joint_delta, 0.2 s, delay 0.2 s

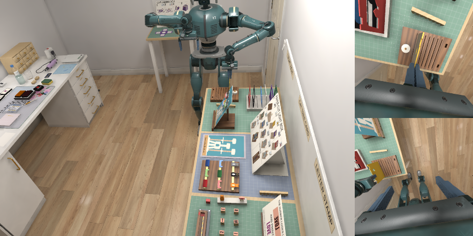R joints 118 30 -94 102 -65 95 -108, 407 -88 407, 0 0 -100, 0 -100 0, 110. L joints 93 49 -110 117 80 -72 70, 401 189 160, 5 0 -100, 0 -100 0, 2. Torso joints 479. Base. Camera 2141 245 1283, -73 -22 -65, -17 98 -13

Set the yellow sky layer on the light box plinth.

R500500500500500500500500 L488500496484491510489501 B500500500
